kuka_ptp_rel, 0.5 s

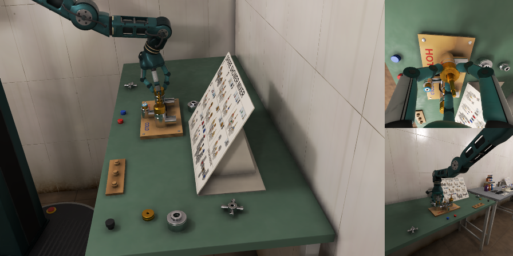R joints -17 46 35 16 -110 33, 545 162 942, 13 -4 -99, 96 -23 14, 34, tips 0 -23 151, 22 13 152, -24 14 152. Torso joints 827. Base. Camera 870 -1159 1544, -13 86 -50, 99 12 -5

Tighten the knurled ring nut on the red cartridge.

PTP_REL {A1 1.13, A2 -3.77, A3 7.82, A4 8.63, A5 4.53, A6 22.27}
GRIP(19.2)
SET_thumb({thumb_x 0.0, thumb_y -1.0, thumb_z 1.5})
SET_index({index_x -2.4, index_y 0.2, index_z -1.1})
SET_middle({middle_x 0.5, middle_y 1.1, middle_z 0.3})
